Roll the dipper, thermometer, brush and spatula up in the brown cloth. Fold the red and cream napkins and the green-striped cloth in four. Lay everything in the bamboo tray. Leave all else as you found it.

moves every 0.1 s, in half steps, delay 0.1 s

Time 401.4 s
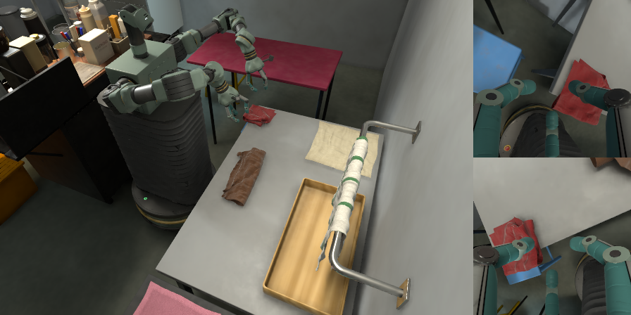C546 R505717532544590495411543488055t500465647i531518647m470518646e456638474 L535717584533590470548457424052t500534647i529483647m471483647e496667670

R479480508510536510500 L529488470505480513500t500504500i503498500m497498500
R480484509510538510500t500497500i502502500m498501500 L530494468505478513500i503498500m497498500
R480484509510540510500t500498500 L530496468505478513500t500505500i504497500m495498500
R480486509510540510500t500498500i502501500m498501500 L529496467505478513500t500503500i503498500m497498500
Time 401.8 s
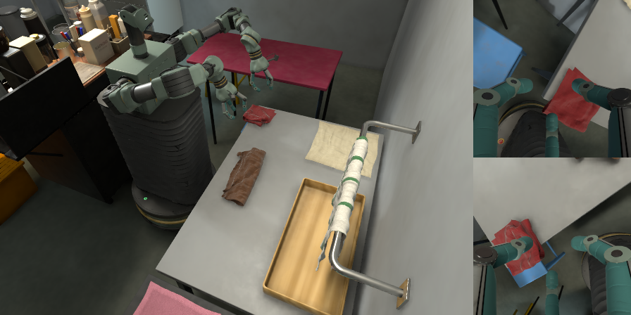C546 R502714533538592492408539507059t500462647i532519647m468519646e456636476 L540715580529592475558462428061t500539647i533481647m467481647e501663663

R480486509510540510500 L527496468506478511500t500505500i505497500m495497500
R480488509512540511500t500498500i502501500m498501500 L527496465506476511500t500503500i503499500m497498500
R482488508512540511500 L527496465506476511500t500506500i506497500m495497500
R483488506512540511500t500498500i502501500m498501500 L527496465505476513500t500503500i503498500m497498500
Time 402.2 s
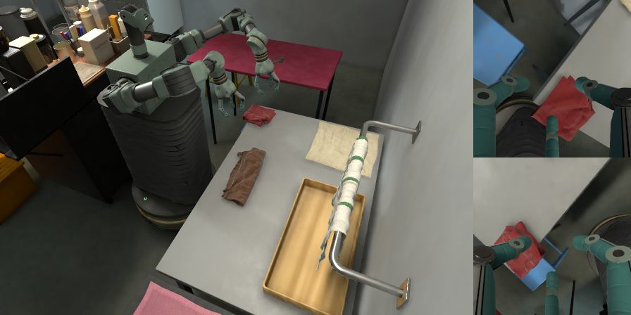C546 R499712534531595490410533530063t500460647i534520647m466520646e456636478 L545715575526595481569468435070t500543647i537478647m463478647e506661654

R485490505510540510500t500498500m498501500 L526496464505478513500t500507500i506497500m494497500
R485490505510540510500t500498500i502501500m498501500 L525496465505478513500t500503500i503498500m497498500
R485492505510540510500m498501500 L524496463505478513500t500507500i506497500m494497500
R485492505510540510500t500498500i502501500m498501500 L524496463505478513500t500503500i503498500m497498500
